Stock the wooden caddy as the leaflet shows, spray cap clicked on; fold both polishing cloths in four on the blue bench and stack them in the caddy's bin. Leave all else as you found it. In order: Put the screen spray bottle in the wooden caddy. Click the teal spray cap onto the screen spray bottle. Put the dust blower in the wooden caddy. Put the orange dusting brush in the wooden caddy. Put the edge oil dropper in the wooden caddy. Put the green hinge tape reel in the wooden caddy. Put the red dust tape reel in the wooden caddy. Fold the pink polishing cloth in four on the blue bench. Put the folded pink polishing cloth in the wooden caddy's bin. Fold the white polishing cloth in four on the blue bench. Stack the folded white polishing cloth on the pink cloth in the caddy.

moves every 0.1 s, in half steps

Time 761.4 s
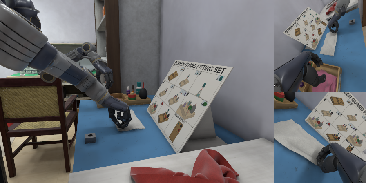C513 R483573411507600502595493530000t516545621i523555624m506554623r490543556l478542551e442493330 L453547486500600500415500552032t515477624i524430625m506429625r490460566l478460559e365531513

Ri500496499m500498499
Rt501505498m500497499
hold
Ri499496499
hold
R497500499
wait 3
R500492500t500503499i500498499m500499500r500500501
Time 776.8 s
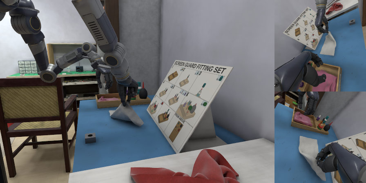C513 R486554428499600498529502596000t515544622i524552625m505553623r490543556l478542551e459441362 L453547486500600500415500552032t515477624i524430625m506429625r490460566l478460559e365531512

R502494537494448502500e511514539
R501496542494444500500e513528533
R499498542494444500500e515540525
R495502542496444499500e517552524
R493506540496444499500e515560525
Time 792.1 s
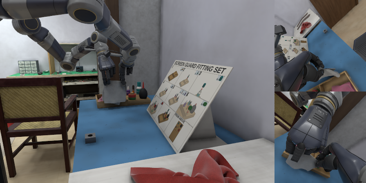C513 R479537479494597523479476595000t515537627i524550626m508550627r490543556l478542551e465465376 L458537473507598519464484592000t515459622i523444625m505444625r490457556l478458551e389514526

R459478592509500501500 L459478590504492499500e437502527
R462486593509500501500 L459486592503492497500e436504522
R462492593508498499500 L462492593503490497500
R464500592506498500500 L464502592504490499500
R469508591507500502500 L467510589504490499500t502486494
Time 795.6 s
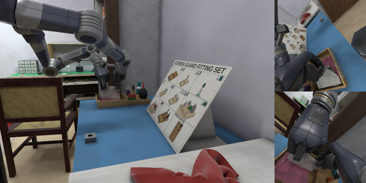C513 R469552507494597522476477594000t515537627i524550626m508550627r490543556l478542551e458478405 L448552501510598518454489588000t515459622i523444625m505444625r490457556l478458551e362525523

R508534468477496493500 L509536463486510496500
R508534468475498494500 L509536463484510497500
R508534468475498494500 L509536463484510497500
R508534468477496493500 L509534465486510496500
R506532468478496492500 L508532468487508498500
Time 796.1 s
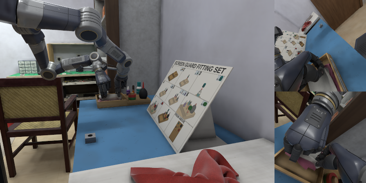C513 R472562498500600499472501596000t515537627i524550626m509550627r490543556l478542551e456476410 L451563491514599503463503593000t515458622i523444625m505444625r490457556l478458551e363529517

R506526473481498494500 L506528473489508498500
R503514484488500496500 L502516482493504498500
R500504494t502531489 L499504492
L499498496
hold
hold
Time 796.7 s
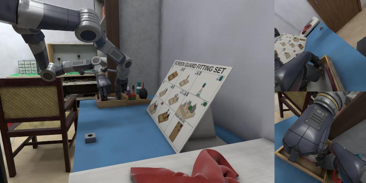C513 R473566495503599490472511595000t515537627i524551626m509550627r490543556l478542551e454476413 L452567487514599497466508594000t515458622i523444625m505444625r490457556l478458551e364530515

hold
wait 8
Re501516496
Re502528487
hold
R497500497t502525491i497491496m497491494r500499501l500500501e499518496 L497500499t501490496i499506498m500506497r499500501l500500501
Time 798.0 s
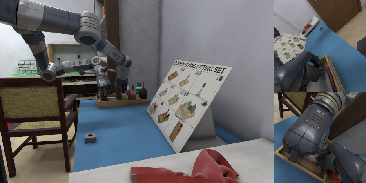C513 R473566495503599490472511595000t515537627i524551626m509550627r490543556l478542551e455480411 L452567487514599497466508594000t515458622i523444625m505444625r490457556l478458551e364530515

R497502497t501510496i499501499m498501497r500498504l500499503e498520501 L497502499t501500500i500500499m501500499r500501504
Rt500497498i500510501m499510499r500499506l500499505 Lt500508501i501495500m501495500r500502508l501503505
Rt500494498i500510500m499511499r500498508l501498507 Lt500510502i501494501m501494501r500501505l501502507
R497496499t500491498i499509499m499510499 L499498496t499510502i501494501m500495501
R497494499t500494500i500504499m499504500l501499503 L499494498t500504501m500498500r500500502l500500504
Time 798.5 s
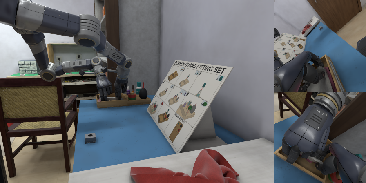C513 R473566495503599490472511595015t515532624i523562625m507562625r490540565l479539559e455482410 L452567487514599497466508594016t515468624i524438625m506438625r490459563l479460558e363530515

R499474496t500498500i500501499r500500502 L499484498i500499500
R502448493i500499500l500500501 L497472497r500500502
R513424475m500499500 L496458493r500500502e506488519
R521410451 L494446489i500501500
R527416423501506502500 L493438479501494502500r500501501
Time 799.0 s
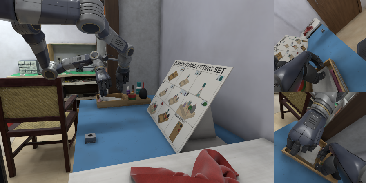C513 R477549488504599490473511596015t515531624i523562625m506562625r490540566l478539560e460470402 L451556486514599497465508593016t515468624i524438625m506438625r490459566l478461560e364528518

R526434401503512503500 L491434467499484504500
R523452387505518503500 L492436456500474506500
R519464382505520503500 L493440448501468508500
R515470381505522503500 L493448441501466508500
R512474380504522501500 L495456436501464508500
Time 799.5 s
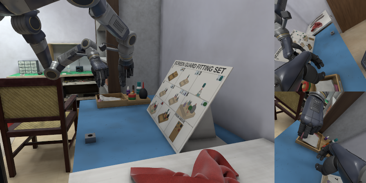C513 R482538456501600495491505599015t515531624i523562625m506562625r490540566l478539560e464456369 L449541473508600501441504581015t515468624i524439625m506438625r490460566l479461560e368528518

R512476380504522501500 L497462434498464507500
R512478380504522501500 L495464434498466507500e546494497
R511480382504520501500 L494468439498468507500e550490498
R510480387504520501500 L496474444497472505500
R509484406503516501500 L496482457497478505500
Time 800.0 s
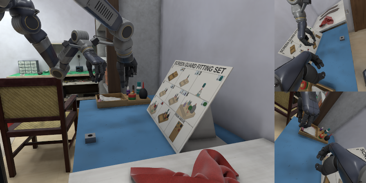C513 R486532424500600499511501599015t515531624i523562625m506562625r490540566l478539560e453449339 L448532456502600501420501560015t515468624i524439625m506438625r490460566l479461560e380526516

R502490432503512501500e464510443 L496488470497486503500
R501494464e480516467 L497492486498492501500
Re494508489
R498498501498500501500
hold
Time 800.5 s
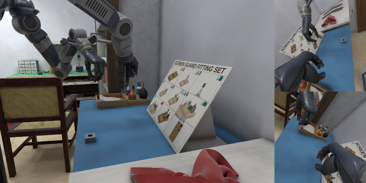C513 R486531417500600500515500599015t515531624i523562625m506562625r490540566l478539560e448450330 L448531453500600500417501556015t515468624i524439625m506438625r490460566l479461560e384526514

hold
hold
hold
hold
hold
hold
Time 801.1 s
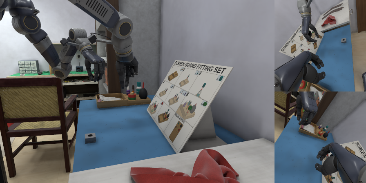C513 R486531417499600500515500599015t515531624i523562625m506562625r490540566l478539560e448450331 L448531453501600500417501556015t515468624i524439625m506438625r490460566l479461560e384526514

hold
hold
hold
hold
hold
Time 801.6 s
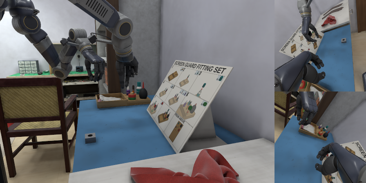C513 R486531417499600500515500599015t515531624i523562625m506562625r490540566l478539560e448450331 L448531453501600500417501556015t515468624i524439625m506438625r490460566l479461560e384526514

done
